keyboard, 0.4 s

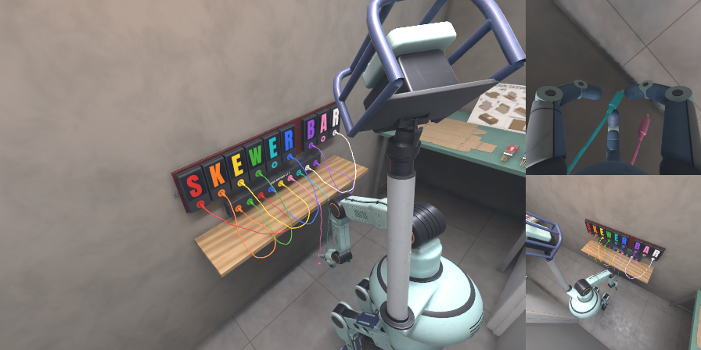R 267 1348 985, -19 81 55, -69 29 -66, 36, tips 0 -26 133, 23 13 132, -22 13 132. Base. Camera 1661, -6 56 83, 99 10 0

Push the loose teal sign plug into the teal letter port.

> d1 f3 w2 x14 thumb 0 9 0 index -6 -3 0 middle 6 -3 0
